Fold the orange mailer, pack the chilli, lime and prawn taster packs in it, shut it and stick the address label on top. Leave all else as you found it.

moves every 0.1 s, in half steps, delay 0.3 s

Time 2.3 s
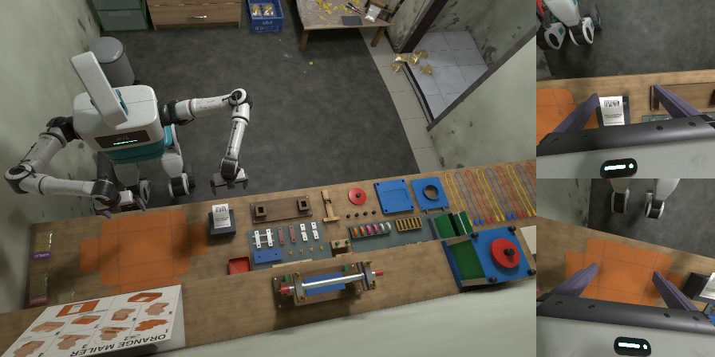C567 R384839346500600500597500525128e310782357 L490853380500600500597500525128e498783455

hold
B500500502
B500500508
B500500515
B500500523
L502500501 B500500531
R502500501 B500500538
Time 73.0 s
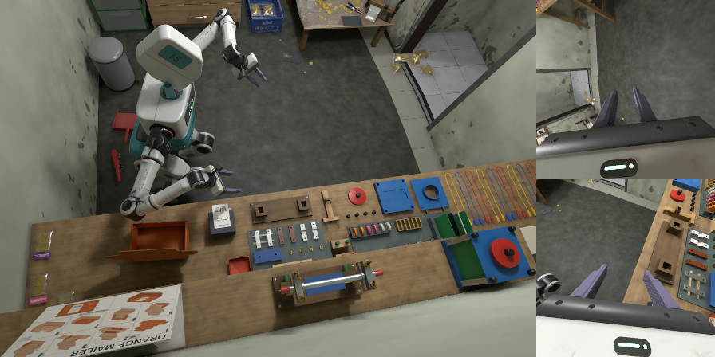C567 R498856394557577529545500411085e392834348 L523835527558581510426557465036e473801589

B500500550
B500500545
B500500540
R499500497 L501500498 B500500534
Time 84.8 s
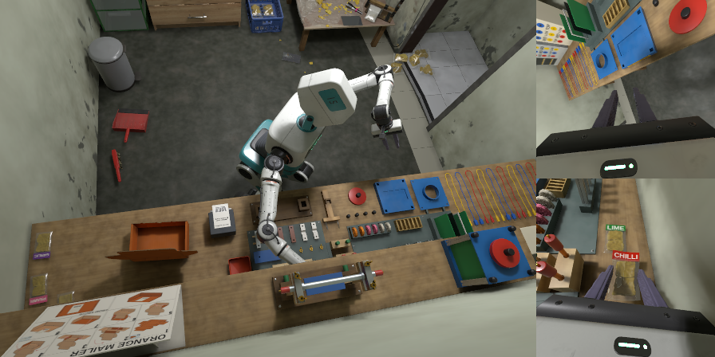C567 R633878276568573500501499400056e532832327 L689835439556581481418558505036e673801520

hold
R500500500500500500497
hold
hold
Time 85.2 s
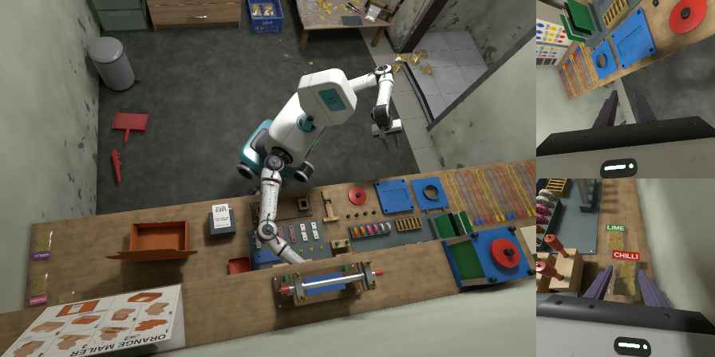C567 R633878276568573500501499400060e532832327 L689835438556581481418558505036e673801520

R500500500500500500509
hold
hold
hold
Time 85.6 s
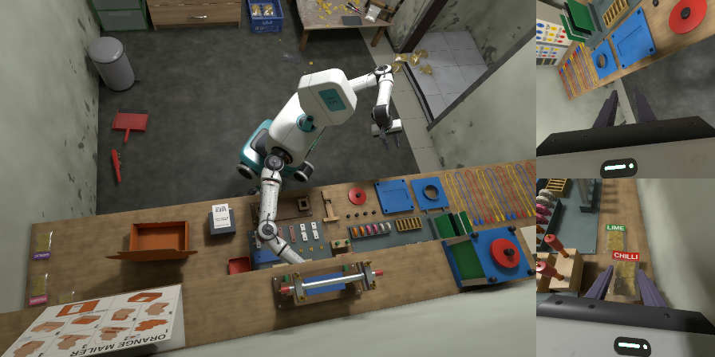C567 R633878276568573500501499400057e532832327 L689835438556581481418558505036e673801520

R464492521499500493500
R427484543501502485500
R412480550500504482500
R415482552500502482500
R418482556503502481500
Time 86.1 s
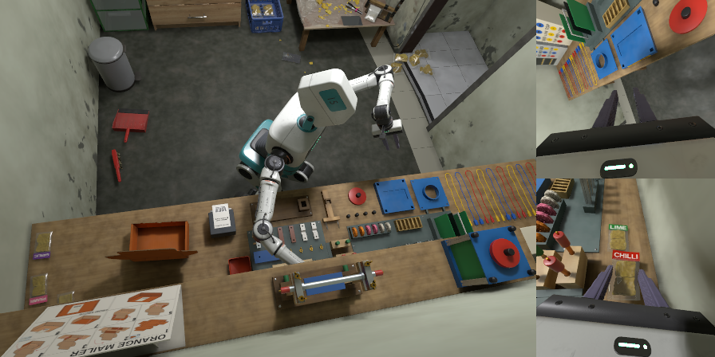C567 R628877279571571499501498400059e527832327 L689835438556581481418557505036e673801520

R420480560502502483500e399514562 Le499500502
R435474570503502490500
R454468582503500499500
R474468591503500511500
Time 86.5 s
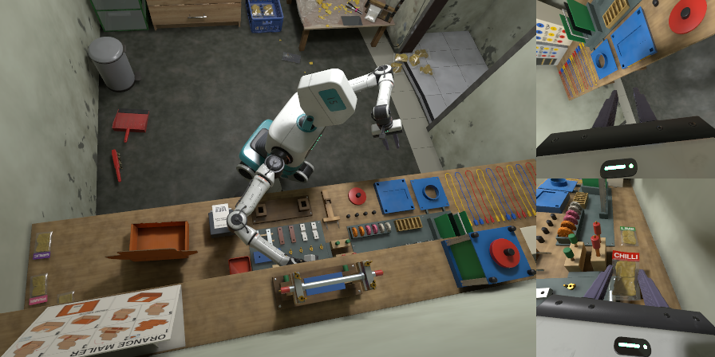C567 R610873291580560497497499400059e500834337 L689835438556581481418557505036e673801520

R490466595503500520500
R502464594502500522500
R506464594502500522500
R509466593502500522500
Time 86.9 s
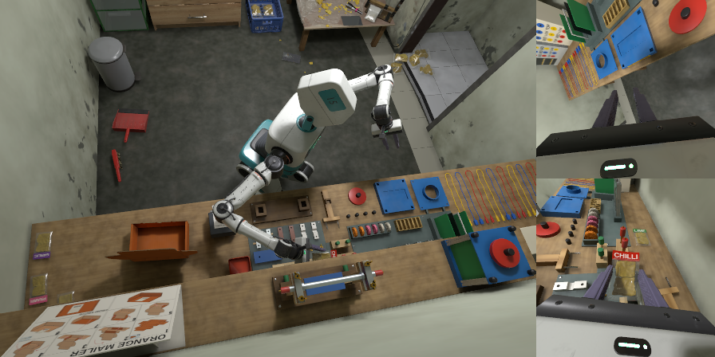C567 R601866309578562497496500400059e485836349 L689835438556581481418557505036e673801520

R508468586501500519500
R506480553501500512500
R502494517
R502500501502498501500
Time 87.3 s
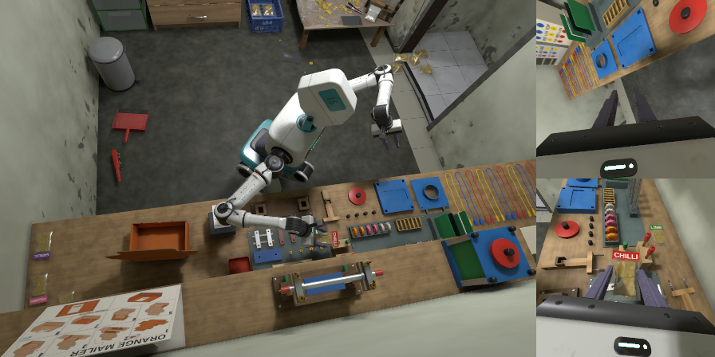C567 R603857332566575496495499400059e489834345 L689835438556581481418558505036e673801520

R500500500
hold
hold
B500500494
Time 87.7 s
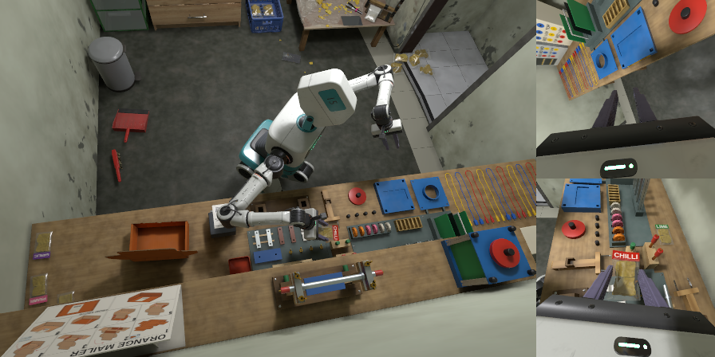C567 R603856334564577497496500400059e491833343 L689835438556581481418558505036e673801520

B500500485
B500500473
R498500499 B500500463
L499500497 B500500453
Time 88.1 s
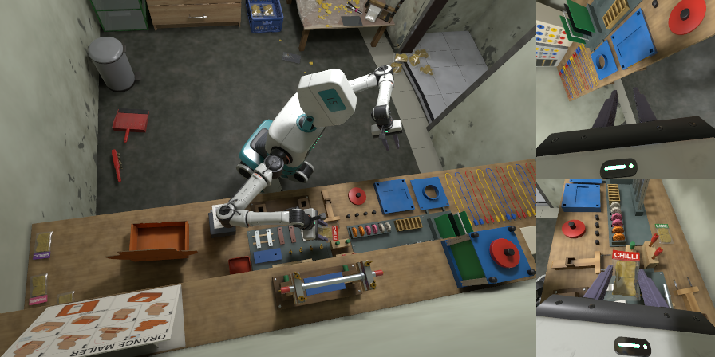C567 R601856334564577496494500400059e490833344 L688835437556581480418557506036e673801519

R498500499 B500500445
B500500438
B500500432
B500500427
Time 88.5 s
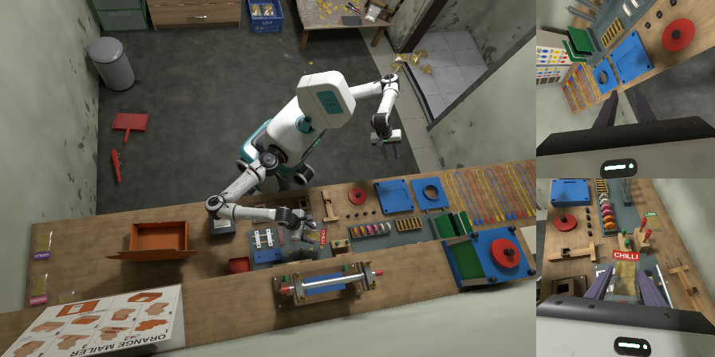C567 R585856330563577488482500402059e477833353 L684835421553581474420557516036e679801507

R497500501 L498500499 B500500425
B500500424
R500500500 B500500424
B500500425
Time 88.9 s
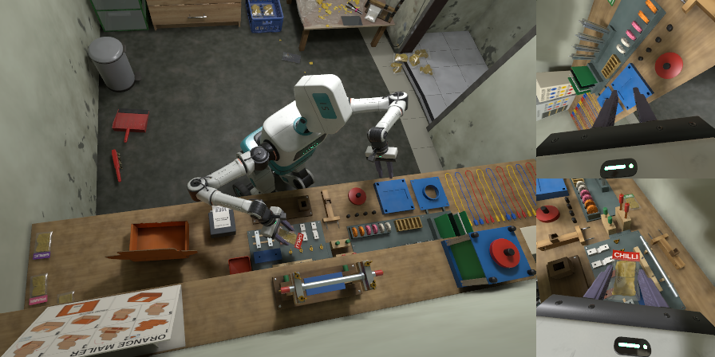C567 R556856328559577475461500408059e456833372 L673835395546581463425557533036e685801481

B500500429
B500500434
B500500440
B500500448
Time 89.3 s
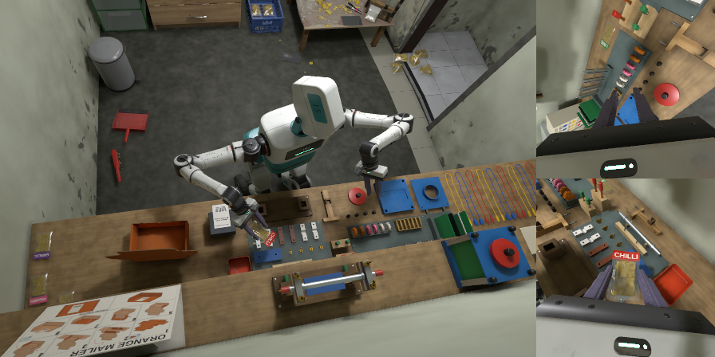C567 R524856333552577462441500419059e438833400 L654835371536581454435557549036e686801451

L502500501 B500500457
R503500499 B500500467
B500500477
B500500488
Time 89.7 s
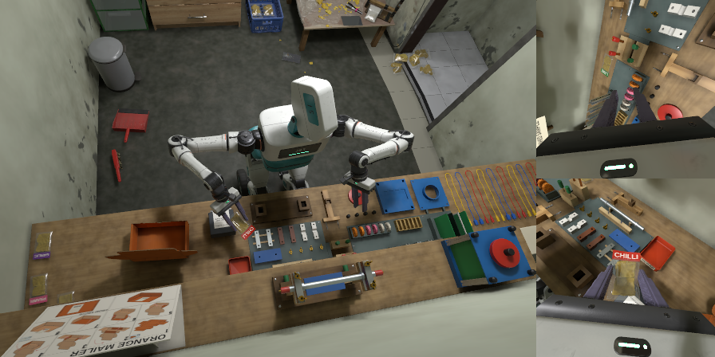C567 R502856341544577453428500431059e429833424 L636835356527581448445557560036e682801428

R503500499 L502500501
hold
R500500500
hold
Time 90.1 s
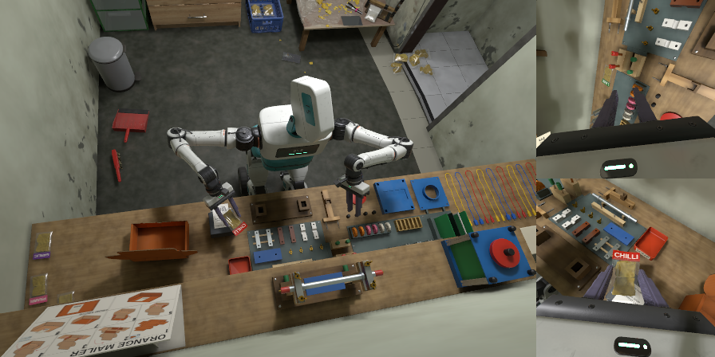C567 R495856345542577451424500435059e426833434 L630835352524581446448558563036e679801419

hold
hold
R458502489502512501500
R417504478504524502500
R403504473504526502500
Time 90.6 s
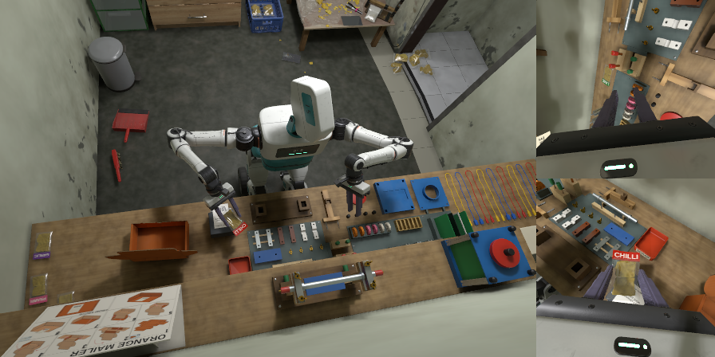C567 R496856345542577451424500435059e426833433 L631835352524581446448558563036e680801419

R405502474504526502500
R405502474504528502500
R403502473504528502500
R405500474504528502500e497504496
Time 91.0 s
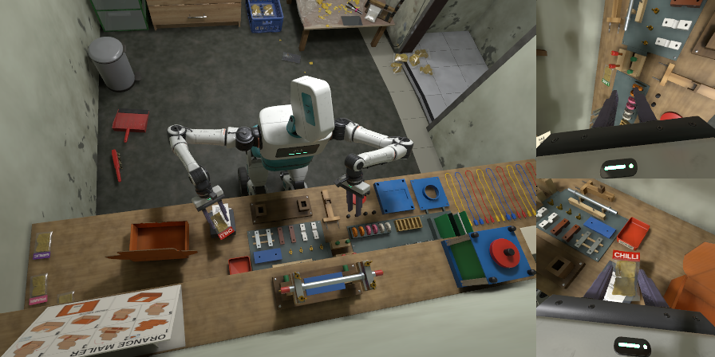C567 R479857340533578447414501448059e426833437 L630835352524581446448558563036e680801419

R405498474504528502500
R405498474504528502500
R405498474504528502500
R404498471503528504500
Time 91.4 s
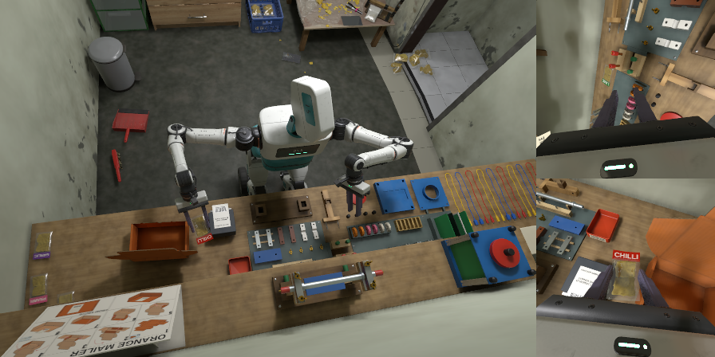C567 R457857334520580444405501468059e426833439 L630835352524581446448558563036e680801419

R409504471503526504500
R423530475504522502500
R442558480504518502500
R469582486
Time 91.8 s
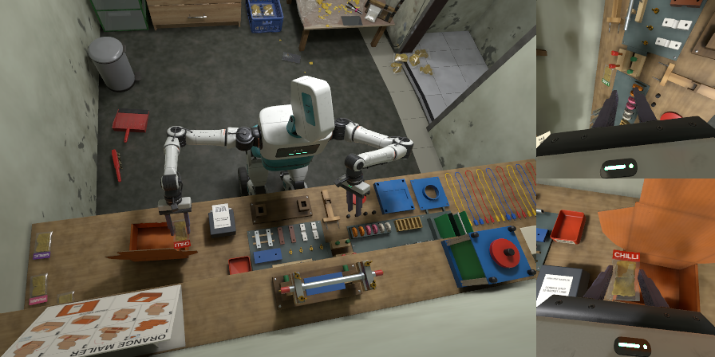C567 R434857327506582443400501490059e426832434 L630835352524581446448558563036e680801419

R490592490
R501586494e498504512
R503572495e499506506
R501560494
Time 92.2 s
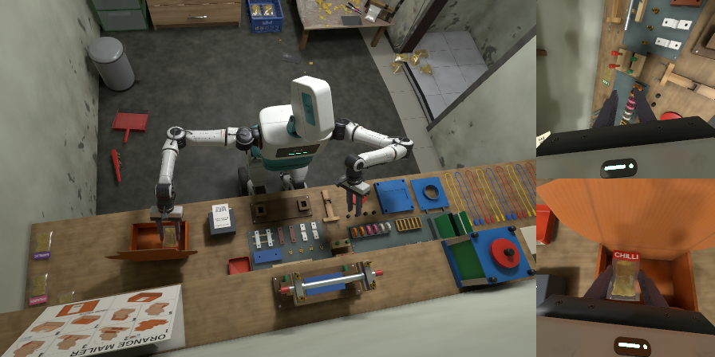C567 R426871324501583445400500498059e426832434 L630835352524581446448558563036e680801419

R501550494500500500519
R500530496
hold
hold
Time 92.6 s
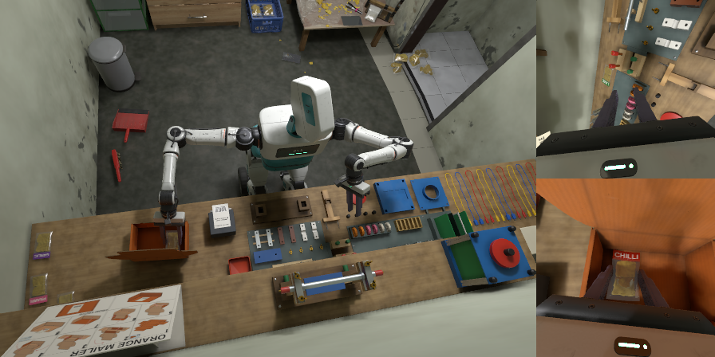C567 R426888322501583444400500498059e426833435 L630835352524581446448558563036e680801419

hold
hold
R500456504
R501414507
R500396509
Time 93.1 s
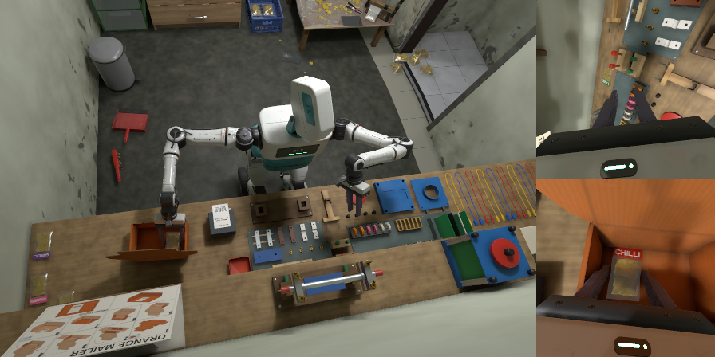C567 R426889322501583444400500498078e426833435 L630835352524581446448558563036e680801419

R502400508500500500507
R520410513498496499500
R541424517498490499500
R567454522498480499500
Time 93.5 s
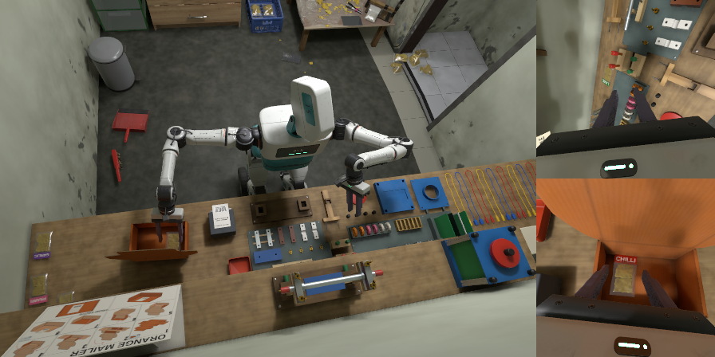C567 R426871324501583444400500498078e426832435 L630835352524581446448558563036e680801419

R589482525496474498500e497506514
R594496528496472498500e499510520
R597498527496472498500
R597500527496472498500
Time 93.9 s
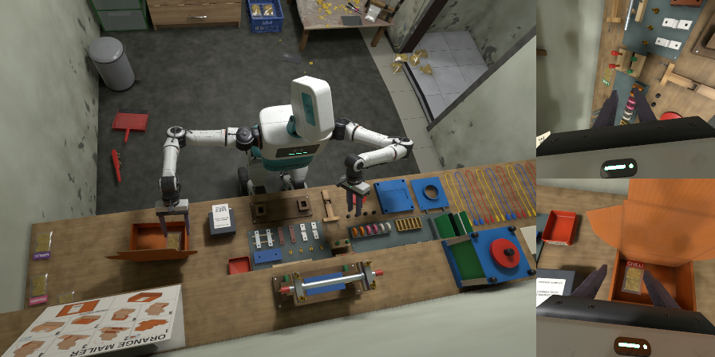C567 R440857329509582443401501485085e426833435 L631835352524581446448558563036e680801419

R597498527496472498500
R597500527496472498500
R599500528497472496500
R597498527497472496500
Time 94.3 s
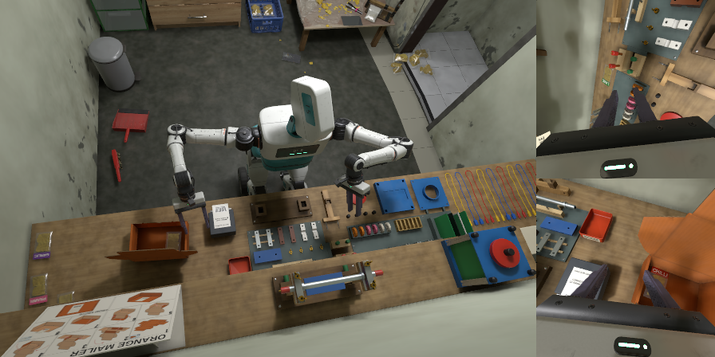C567 R459857334520580444406500467085e426833438 L630835352524581446448557563036e680801419

R597498527495472497500
R597498527495472497500
R591498526496474498500
R555500516499484497500
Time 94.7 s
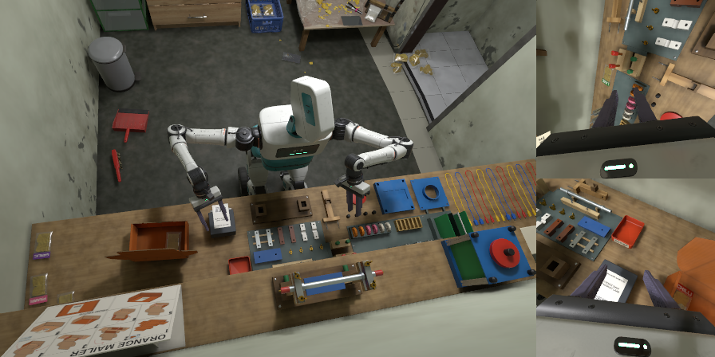C567 R480856340533578447415500448085e426833438 L630835352524581446448558563036e680801419

R518500505501494498500
hold
hold
hold
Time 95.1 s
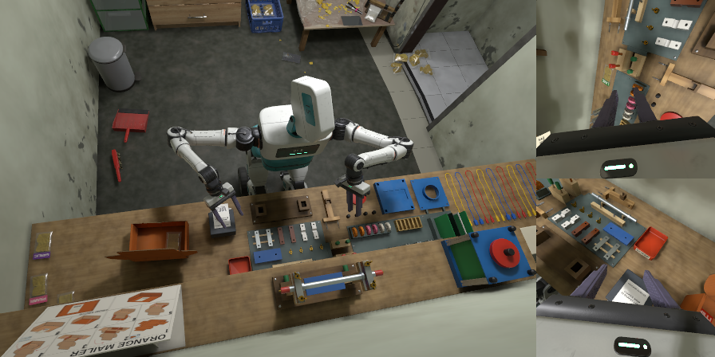C567 R496856345541577451423500436085e426833434 L631835352524581446448558563036e680801419

hold
B500500503
B500500510
B500500521
L502500501 B500500532
R503500499 B500500542
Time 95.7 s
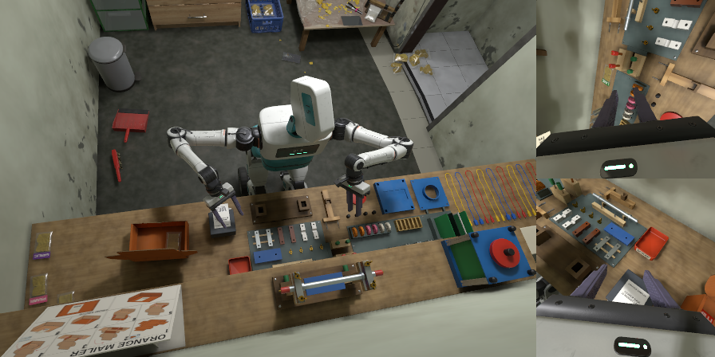C567 R496856344542577451424500435085e427833433 L631835352524581446448558563036e680801420

B500500551
B500500559
L502500501 B500500565
R503500499 B500500571
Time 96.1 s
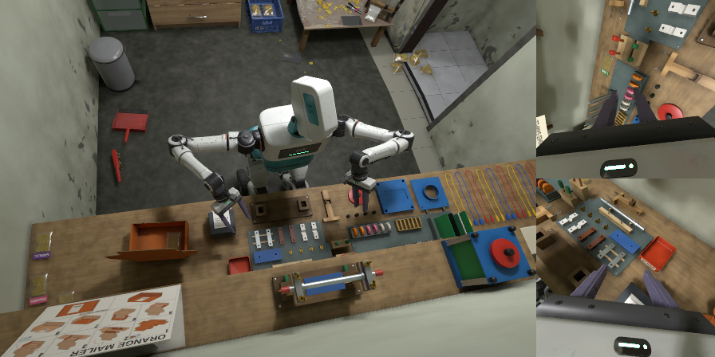C567 R507856339546577455430500428085e430833421 L641835359529581449442558558036e683801431

B500500575
B500500577
B500500577
B500500575
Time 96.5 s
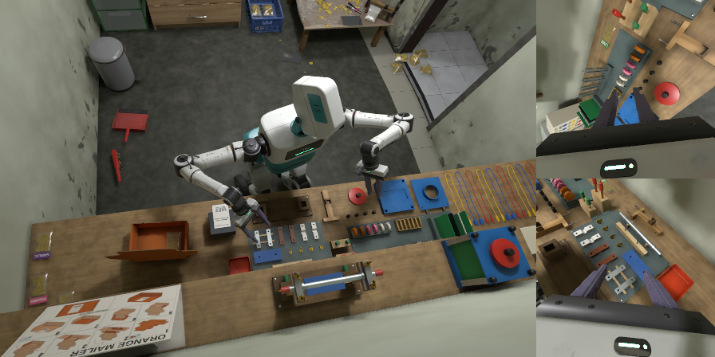C567 R537856330555577467448500414085e445833388 L662835380540581457431558543036e687801464

B500500573
B500500569
B500500563
R498498499 B500500556
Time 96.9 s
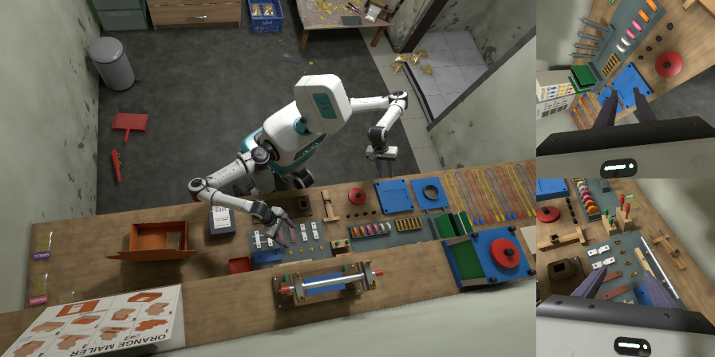C567 R565856328561577479467500406085e460833369 L677835403548581466423557528036e685801486

B500500548
R498500499 B500500538
L498500499 B500500528
L499500497 B500500517
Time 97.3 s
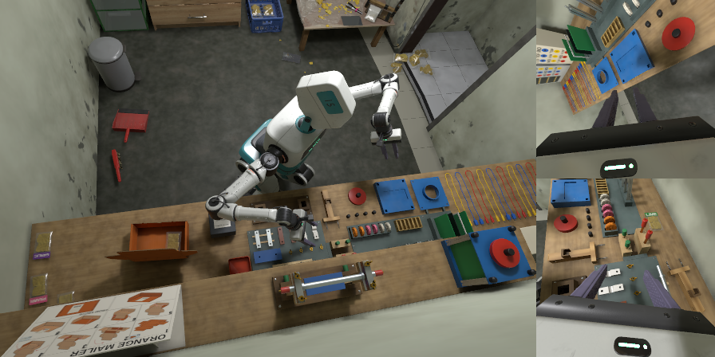C567 R591856331563577492487500401085e480833350 L686835427554581476419557512036e678801510

R497500501 L499500497 B500500507
hold
hold
hold
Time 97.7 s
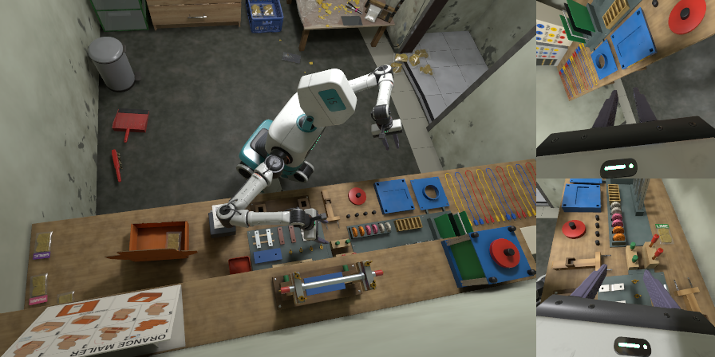C567 R603856334564577498496500400085e491833344 L689835439556581481418558505036e672801521

hold
R497516460500500491500
R493532419500498482500
R490538404498498478500
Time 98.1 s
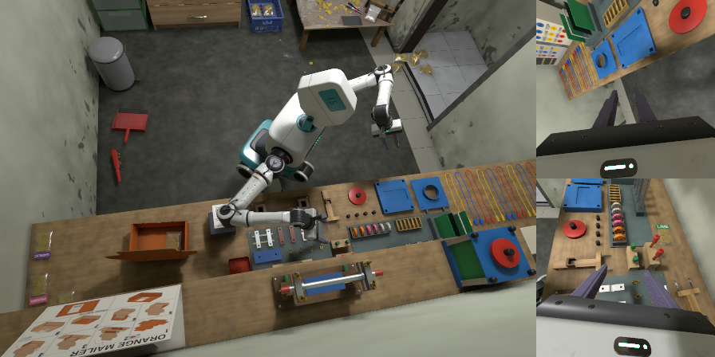C567 R603856334564577497496500400085e490833344 L689835439556581481418558505036e673801520

R490536404498500478500
R492536405499500477500
R499536404498500478500
R512534406499496486500
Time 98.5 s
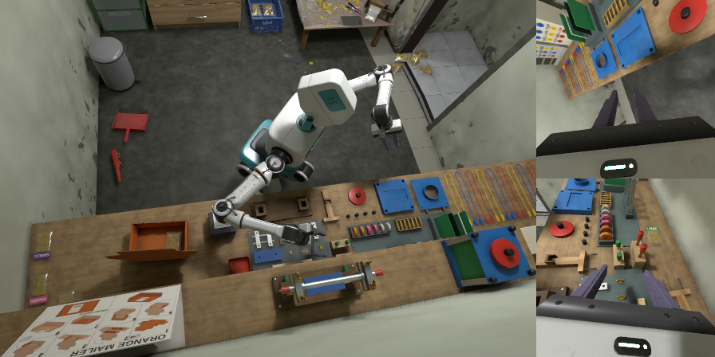C567 R601864315575566498497501400085e485833349 L689835439556581481418558505036e673801520

R529530411498490495500
R548526419496484503500
R562522431496482512500
R580516448497482514500
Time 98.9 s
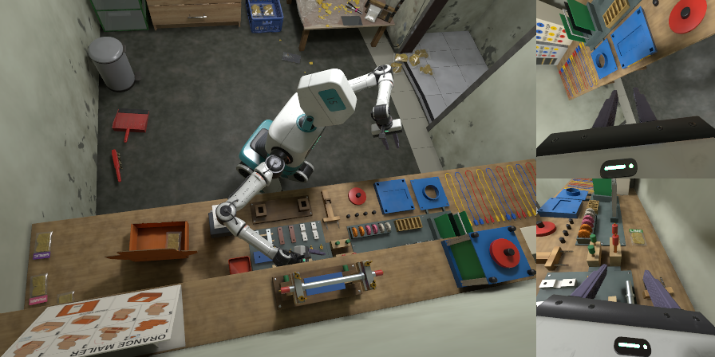C567 R604871294582557502501501400085e492834343 L689835439556581481418558505036e672801520

R591512465497484514500e628494451 Le500500500
R599510485498492512500
R602504500497498510500
R603506512498502508500
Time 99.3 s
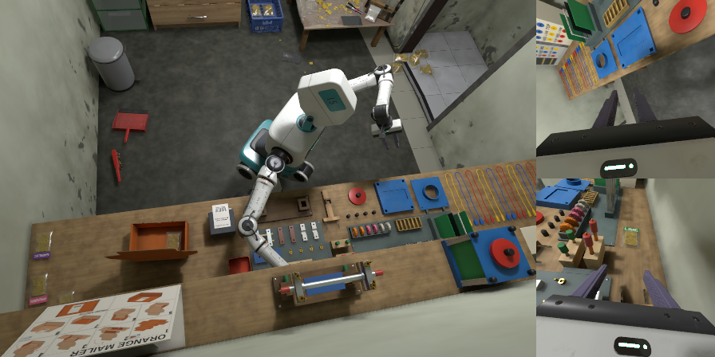C567 R621875282576564512516500401085e518834329 L689835439556581481418558505036e672801520

R602504516498502508500
R602504518496500507500
R601504520496500507500
R600504517499502506500
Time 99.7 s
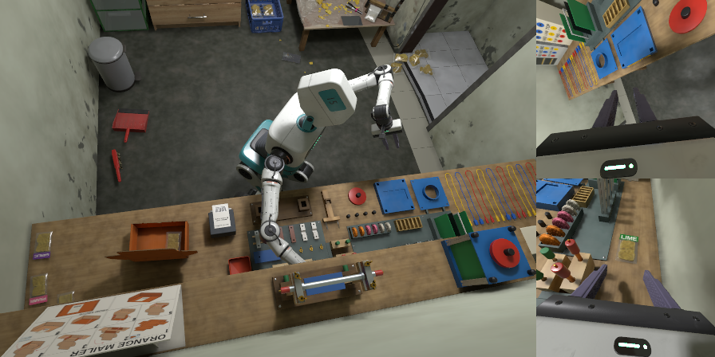C567 R643876284571569512516501401085e540833326 L689835439556581481418558505036e672801520

R594504516499502506500
R558502511
R519500503
hold
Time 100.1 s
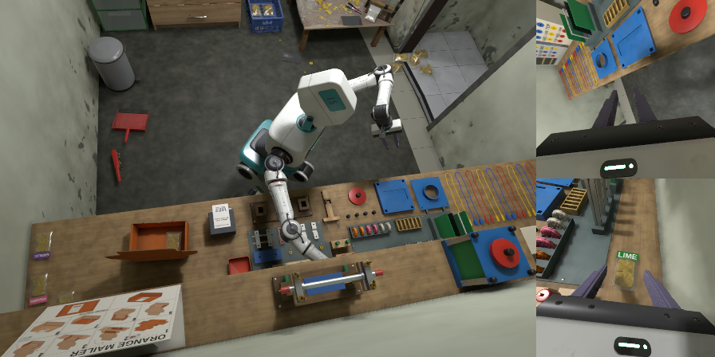C567 R665877288567573512516500401085e563832330 L689835439556581481418558505036e672801520

hold
hold
hold
R498528499
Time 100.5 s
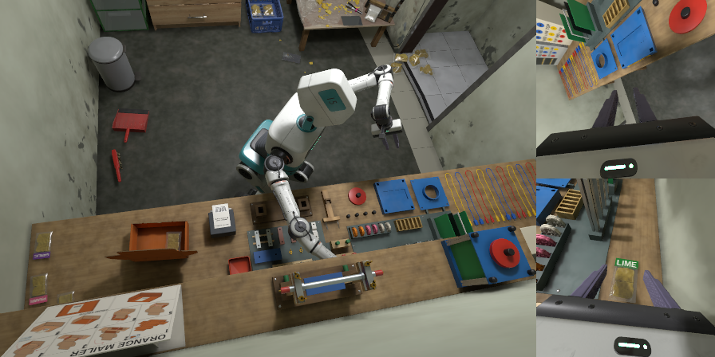C567 R667877288567573511516500401085e566831331 L689835439556581481418558505036e672801520

R498556499
R499560497
R500546500
R500524500
R500508500
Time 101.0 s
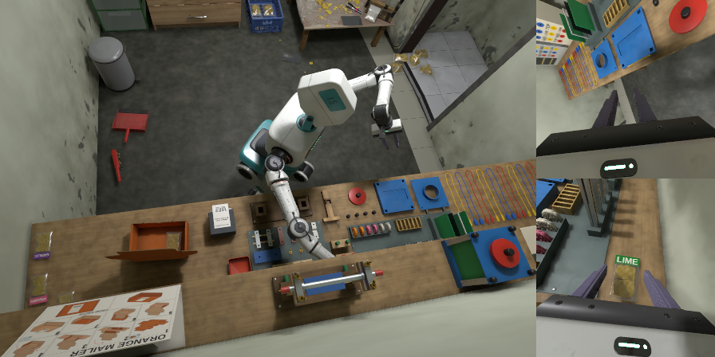C567 R667884288567573511516500401085e565834331 L689835439556581481418558505036e672801520

hold
R500504500499500502474
hold
hold
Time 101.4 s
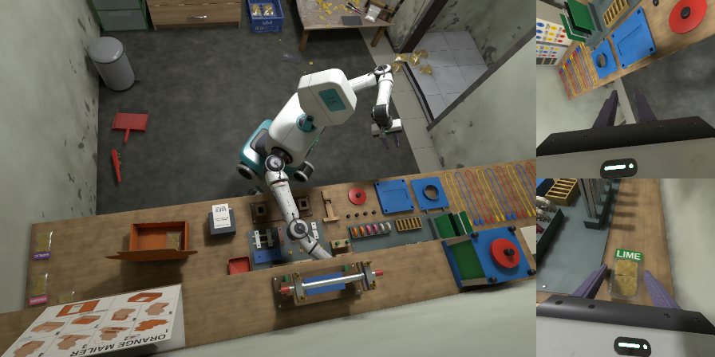C567 R667889288568573511516500401085e566837331 L689835439556581481418558505036e672801520

hold
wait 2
R499498497
R499462497
R501424498
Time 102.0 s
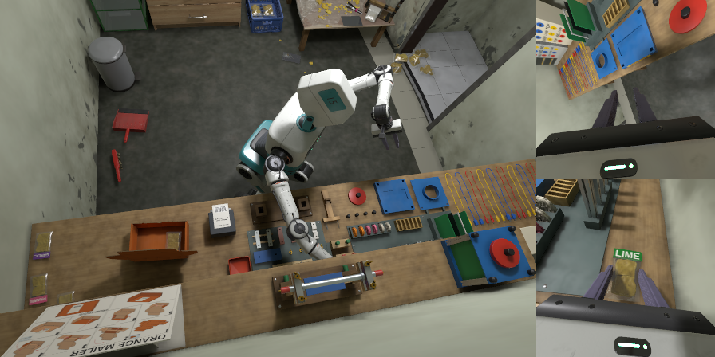C567 R667889288567573511516500401059e565837331 L689835439556581481418558505036e672801520

R500440500
R500480500
hold
hold
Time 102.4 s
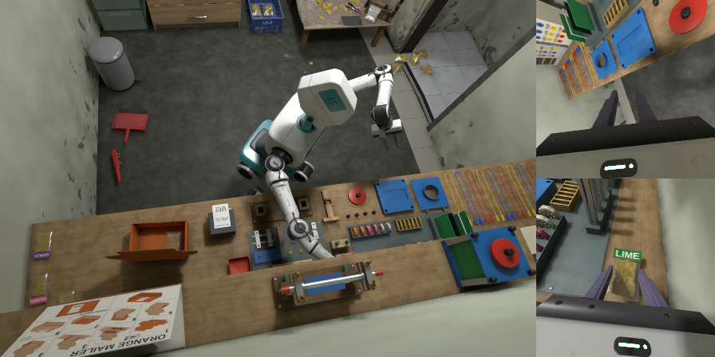C567 R667879288567573511516500401059e566832331 L689835439556581481418558505036e672801520

hold
hold
hold
R458498493502500496500
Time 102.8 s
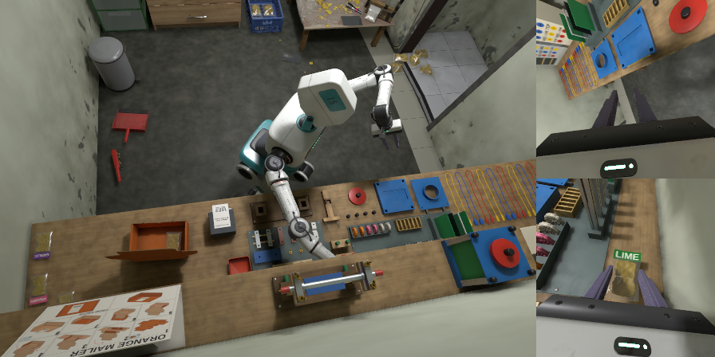C567 R667878288567573511516500401059e566832331 L689835439556581481418558505036e672801520

R413496485501500494500e395498471
R393492479502500492500
R398492484502498492500
R400494483501498494500
R400494483501500494500
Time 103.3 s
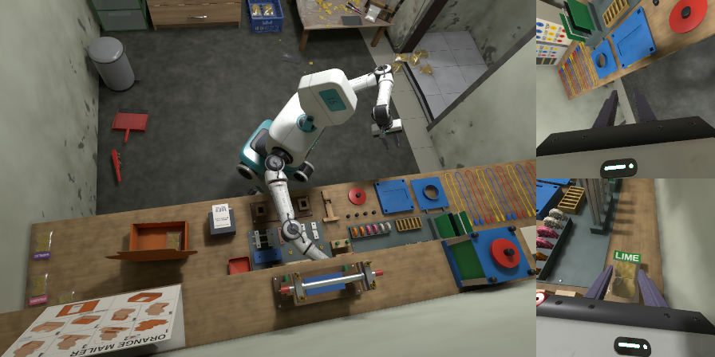C567 R658878286569572511516500401059e554832328 L689835439556581481418557505036e672801520

R399492489502500492500
R400492496504500493500
R403488512503506490500
R410486529501512489500
